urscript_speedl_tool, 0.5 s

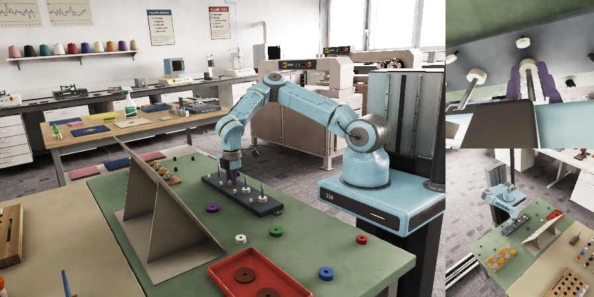R 4 444 1044, 0 100 0, -53 0 85, 26. Base. Camera 481, -2 29 96, 100 8 0

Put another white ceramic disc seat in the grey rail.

speedl(in_tool([0.000, 0.000, 0.000, 0.00, 0.00, 0.00]), a=5)
rq_move(126)
set_base([0.000, 0.000, 0.000])
